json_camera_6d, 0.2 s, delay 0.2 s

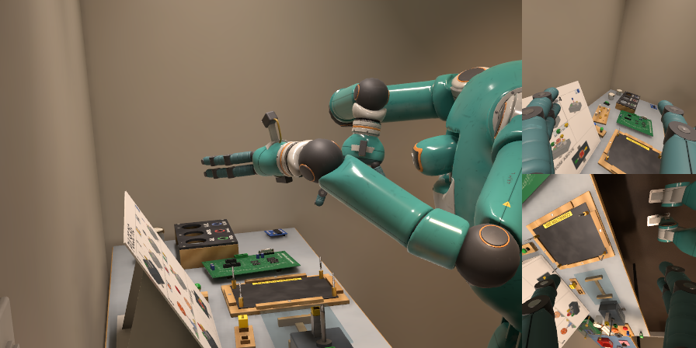R 198 64 1797, -15 99 -3, 98 15 -15, 126, tips 0 -75 146, 12 74 147, -12 74 147. L -31 -32 1567, -54 -5 84, 82 -27 51, 126, tips 0 75 145, 12 -74 147, -12 -74 147. Base. Camera 600, -7 -98 -18
{"right": {"position": [0.198, 0.064, 1.797], "rotation": [0.141, 0.053, 0.989, 0.978, 0.147, -0.147], "gripper": 0.126, "thumb": [0.000, -0.075, 0.146], "index": [0.012, 0.074, 0.147], "middle": [-0.012, 0.074, 0.147]}, "left": {"position": [-0.031, -0.032, 1.567], "rotation": [-0.201, -0.962, -0.183, 0.816, -0.268, 0.513], "gripper": 0.126, "thumb": [0.000, 0.075, 0.145], "index": [0.012, -0.074, 0.147], "middle": [-0.012, -0.074, 0.147]}, "base": [0.000, 0.000, 0.000]}

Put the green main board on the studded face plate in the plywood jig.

{"right": {"position": [0.197, 0.059, 1.805], "rotation": [0.150, 0.011, 0.989, 0.971, 0.188, -0.150], "gripper": 0.126, "thumb": [0.000, -0.075, 0.146], "index": [0.012, 0.074, 0.147], "middle": [-0.012, 0.074, 0.147]}, "left": {"position": [-0.031, -0.032, 1.567], "rotation": [-0.201, -0.962, -0.183, 0.816, -0.268, 0.513], "gripper": 0.126, "thumb": [0.000, 0.075, 0.145], "index": [0.012, -0.074, 0.147], "middle": [-0.012, -0.074, 0.147]}, "base": [0.000, 0.000, 0.000]}
